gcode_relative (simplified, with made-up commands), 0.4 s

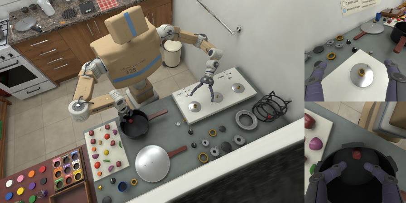R 270 -239 911, 1 0 -100, -23 97 0, 39, tips 0 -28 146, 0 27 147. L 472 272 985, 49 -70 -53, -82 -58 0, 126, tips 0 75 146, 0 -74 147. Base. Camera 779 -244 1970, -43 19 -88, 54 84 -8

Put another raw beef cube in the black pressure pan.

T1 G91 G1 X30.9 Y-78.1 Z14.3 A0.3 B0.1 C16.0 S54.6
T1 M100 (thumb) 0.0 -3.9 0.0
T1 M100 (index) 0.0 3.9 0.0
T2 G91 G1 X0.0 Y-1.0 Z0.3
